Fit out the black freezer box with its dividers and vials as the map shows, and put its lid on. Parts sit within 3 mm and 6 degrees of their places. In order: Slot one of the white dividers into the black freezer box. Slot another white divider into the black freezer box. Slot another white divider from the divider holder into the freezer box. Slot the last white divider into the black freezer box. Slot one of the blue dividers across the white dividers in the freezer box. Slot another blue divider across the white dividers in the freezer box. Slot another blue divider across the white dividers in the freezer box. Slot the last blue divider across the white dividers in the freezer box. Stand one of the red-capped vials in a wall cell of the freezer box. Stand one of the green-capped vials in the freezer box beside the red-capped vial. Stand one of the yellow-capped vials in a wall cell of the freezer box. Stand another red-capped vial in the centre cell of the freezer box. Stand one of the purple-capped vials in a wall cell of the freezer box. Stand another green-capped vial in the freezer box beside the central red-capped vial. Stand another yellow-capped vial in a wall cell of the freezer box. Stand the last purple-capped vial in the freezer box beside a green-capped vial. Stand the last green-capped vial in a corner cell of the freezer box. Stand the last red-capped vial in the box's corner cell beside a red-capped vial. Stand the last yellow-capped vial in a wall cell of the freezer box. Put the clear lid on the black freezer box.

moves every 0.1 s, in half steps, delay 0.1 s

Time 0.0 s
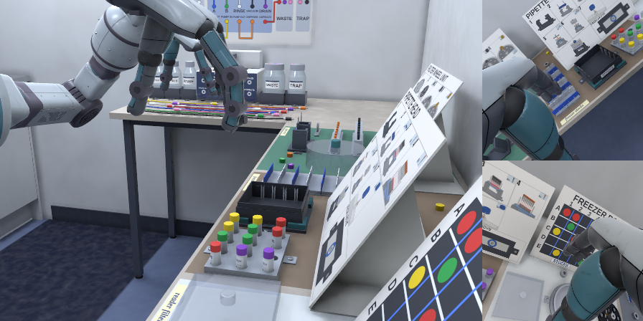C518 R483529394499600500590500456119t521486652i530630654m506630655e397498311 L471542538501600500410501544119t521514652i530370654m506370654e380564599

hold
B500500506
B500500521
B500500540
B500500553
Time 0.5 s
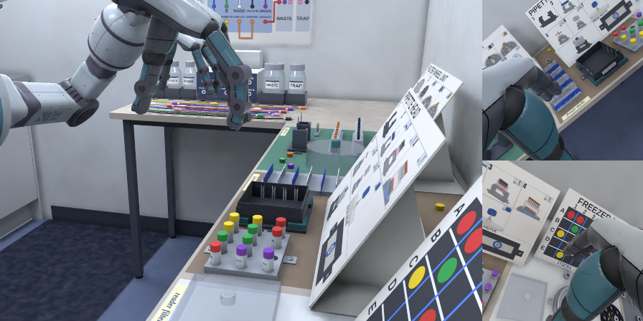C518 R485529399499600500591501459119t521486652i530630654m506630655e400498312 L468542542501600500409501541119t521514652i530370654m506370654e377564600

B500500556
B500500549
B500500533
hold
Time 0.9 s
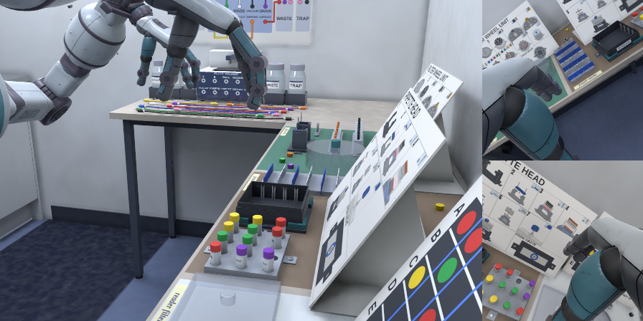C518 R490529427499600500597500474119t521486652i530630654m506630655e421498328 L451542565501600499404501526119t521514652i530370654m506370654e350565608

hold
hold
hold
hold
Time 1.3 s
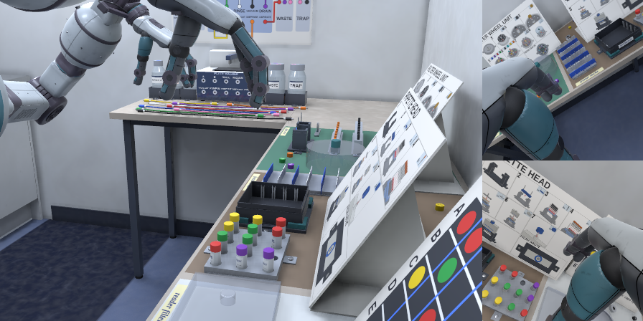C518 R490529426499600500597501474119t521486652i530630654m506630655e421498328 L451542564501600500404501526119t521514652i530370654m506370654e350564608

hold
Ri499500500m500495500
Ri497500500m500471496
Ri494500499m501438475
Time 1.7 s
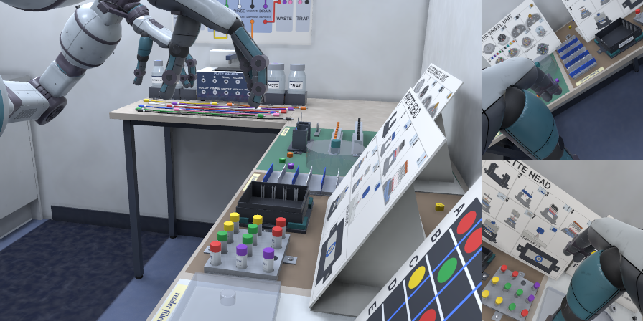C518 R490529426499600500597500474117t521486652i529630654m506619654e421498328 L451542565501600500404501526119t521514652i530370654m506370654e350564608

Ri493500499m502439452
Rm502462450
Rm502486470
Rm501496490
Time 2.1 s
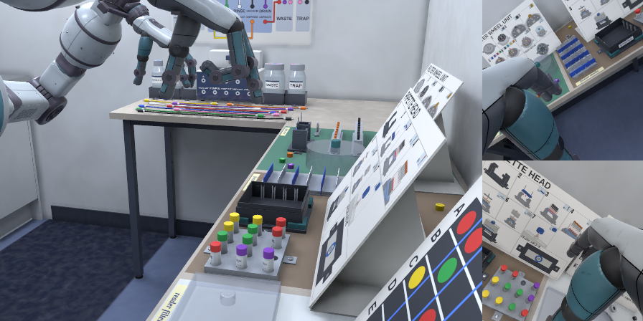C518 R490529426499600500597500474087t521486652i522629653m508557603e421498328 L451542565501600500403501526119t521514652i530370654m506370654e350564608

Rm500498493
hold
Li499500500m500504500
Li497500500m500529496
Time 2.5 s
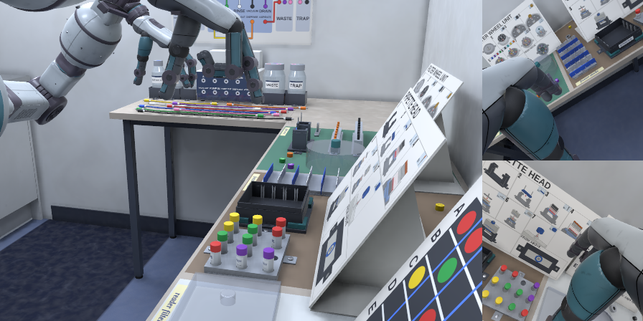C518 R490529426499600500597500474085t521486652i522629653m508554593e421498328 L451542565501600500403501526119t521514652i530370654m506370654e350564608

Li494500500m501561476
Li493500499m502562452
Lm502538449
Lm502514470
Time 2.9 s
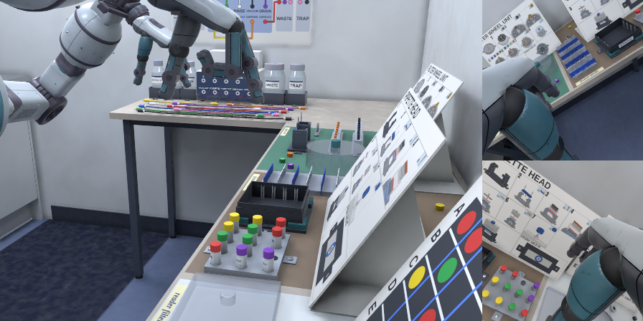C518 R490529426499600500597500474085t521486652i522629653m508554593e421498328 L451542565501600500403501526088t521514652i523373654m507438617e350564608

Lm501504490
Lm500502493
Rt500501500i500492502 L502500499t500499500i500501500
R500500497t500504501i500489502 L515504493t500496501i500505500
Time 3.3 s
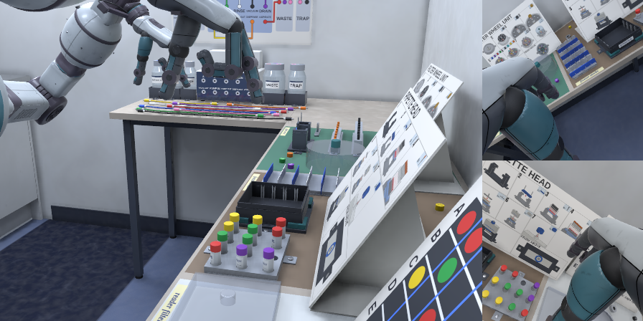C518 R490529426499600500597500474084t522487652i522627653m508554593e421498328 L451542565501600500403501526082t521513652i522376654m508445594e350564608

Rt500507501i500487501 L532508486500498500500t500493501i500507500
R502502496t500509501i500489500 L557514475499496498500t500491501i500506499
Rt500510500i500490500 L581518465500496497500t500490500i500506498
Rt500510500i500490500 L600524460500494497500t500490500i500507499
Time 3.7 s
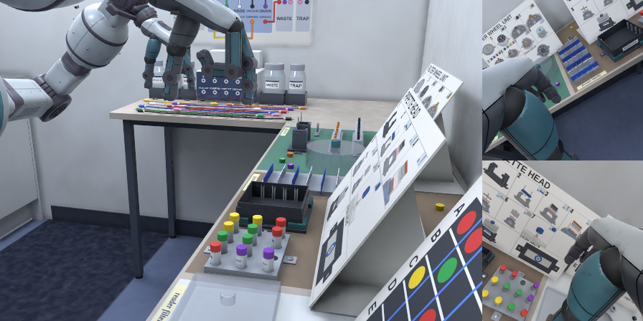C518 R490529426500600500597500474065t522497653i522611654m508554593e421498328 L461544560501600499403501524066t522503653i522387655m508446593e356561609

Rt500511500i500490500 L609526455499494496500t500489500i500508500
Rt500511500i500489500 L612528452499494496500t500489500i500510500e568452500
Rt500511500i500489500 L614528452500494494500t500489500i500510500e571452497
Rt500511500i500489500 L614528452499492493500t500489500i500510500e573454493
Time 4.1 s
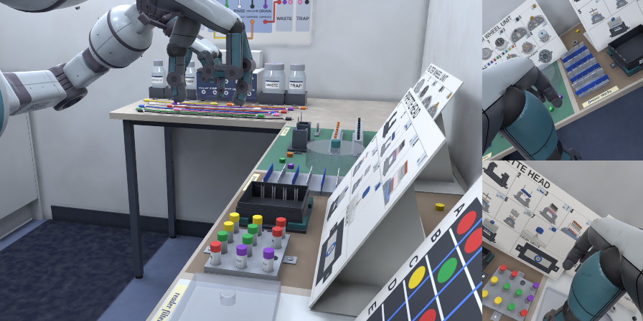C518 R490529426500600500597500474047t522509653i522599654m508554593e421498328 L480549552502600499402502521049t522491653i522397655m508446593e367554609

R500500500t500511500i501490500 L614528452499492493500t500489500i500510500
Rt500510500i501490500 L614526452498494494500t500490500i500511500
Rt500510500i501494500 L614526452499494496500t500490500i501511500
Rt500510500i500496500 L613528454500492494500t500491500i501511500
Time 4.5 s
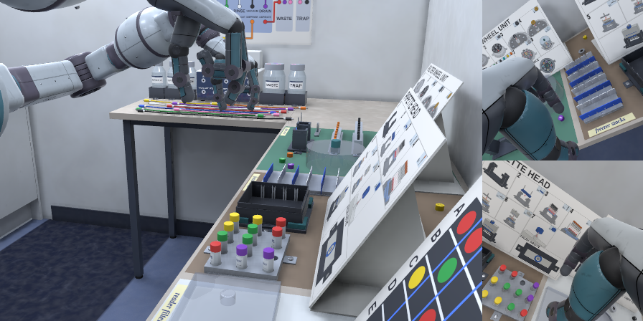C518 R490529426500600500597500474025t522524653i523585655m508554593e421498328 L506555542505600498401505516027t522476653i522412655m508446592e388543606

Rt500510500i500496500 L614528452499492493500t500491500i501511500
Rt500504499i500494499m500500499 L614528452499494493500t500490500i501511500
Rt500499500i499500500m500501500 L614526452499494493500t500490500i500505500
Rt500501500i500500501 L614528452500494494500t500490500i501504500e591474456
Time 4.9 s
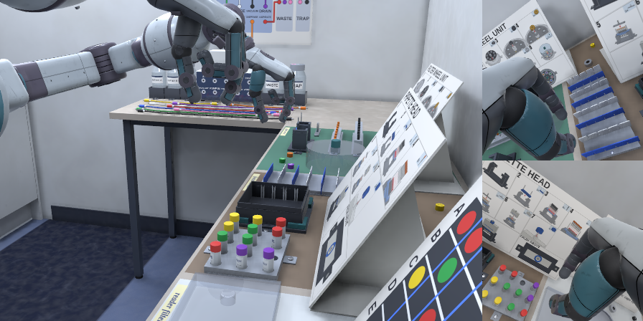C518 R490529426500600500597500474015t522532653i523581654m508554592e421498328 L526560534507600498401507512011t522466653i524424655m508446593e401537601

Rt500503501m500500501 L614528452500492494500t500495498i501508498m500500499
Rt500505499i501495499 L614530452500494494500t500501500i500501500m500500501
Rt500503500i500499500 L614526452499494493500t500499500i500499500m500500501
L613526454498492494500t500495499i500503499m501500500e589488435
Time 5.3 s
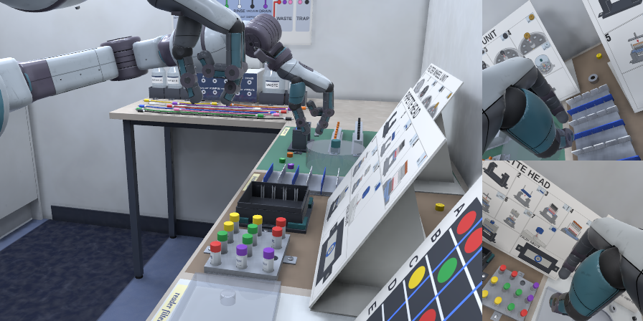C518 R490529426500600500597500474012t522535653i524580655m508554593e421498328 L552566523509600498401509507004t522460653i524427654m508446593e424530588

L613526454499492493500t502482495i503517494m500500496
L604544456500494494500t500500501i500499501m500500499
L591562462500496494500t500500501i500498501
L563570475499496496500t499502501i499497501m500500496
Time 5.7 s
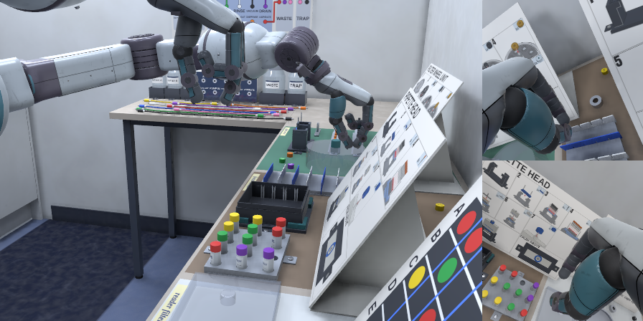C518 R490529426500600500597500474012t522535653i523581655m508554593e421498328 L573574514511599498401512503000t522455652i525431654m508446592e440529574

L534570487t499503501i499496501m500500501e522524479
L512550498e510522494
L503532500e503516500
L498514501t500501500
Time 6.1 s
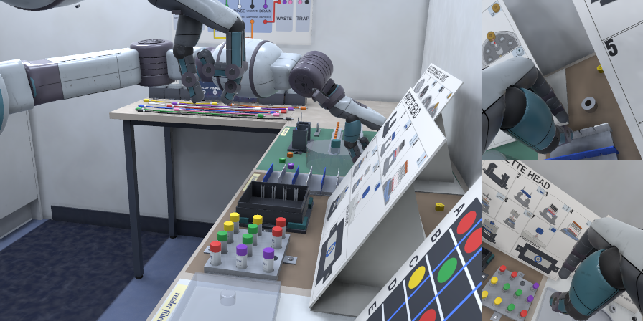C518 R490529426499600500597501474012t522535653i523581655m508554593e421498328 L577585513512599498401512501000t521457653i524427655m508446592e444532571

Lm500500501
L500498500
hold
hold
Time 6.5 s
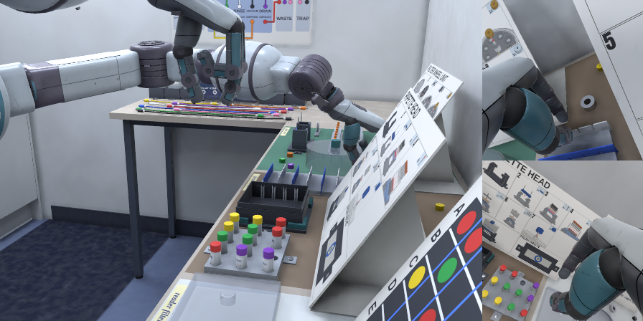C518 R490529426499600500597500474012t522535653i523581655m508554593e421498328 L577585512513599498401513501001t521457653i524427655m508446593e444533571

hold
hold
R502500499
L502500499
hold
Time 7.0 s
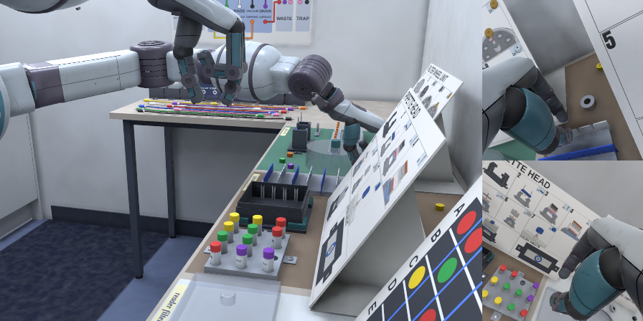C518 R490529426499600500597500474012t522535653i523581655m508554593e421499328 L578585512513599498401513501001t521457653i524427655m508446593e444533571

hold
hold
L498510501
L498520504
L498528504502500499500
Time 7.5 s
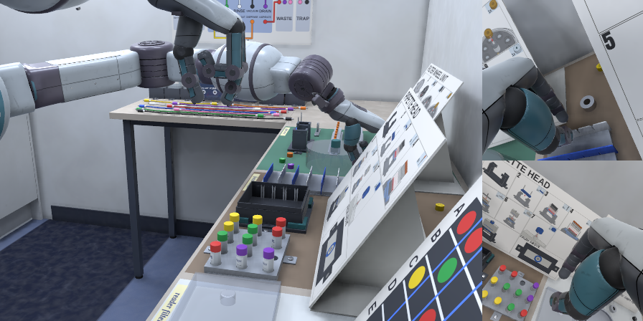C518 R490529426499600500597500474012t522535653i523581655m508554593e421499328 L578586512513599498401513501001t521457653i524427655m508446593e444533571

L500526503
L498520501
L498512501
L500506500
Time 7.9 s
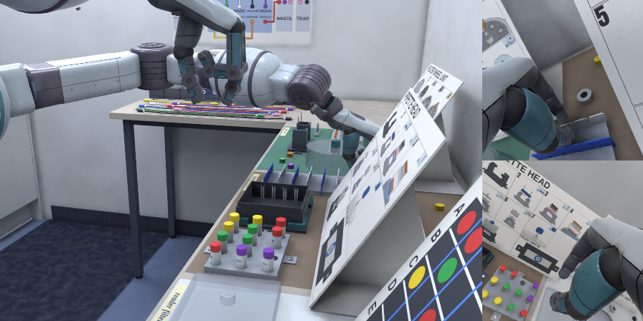C518 R490529426499600500597501474012t522535653i523581655m508554593e421499328 L577591513514599498401514501001t521457653i524427655m508446593e443534572

hold
hold
Lt500498500i500501500
Lt500495500i500504500
hold
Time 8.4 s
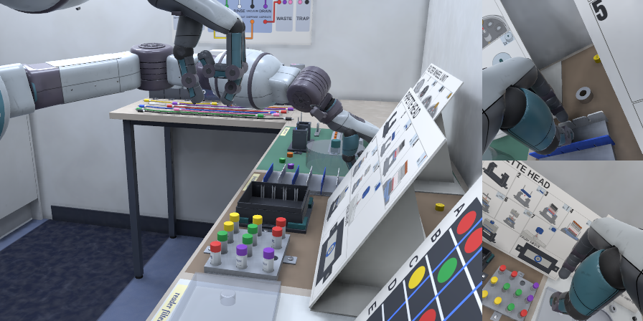C518 R490529426499600500597500474012t522535653i523581655m508554593e421499328 L578592513514599498401514501000t521457653i524427655m508446593e443534571

Lt500495500i500505500
Lt500496500i501505500
Lt500499500i500503500
Lt501496498i501504498m500500499
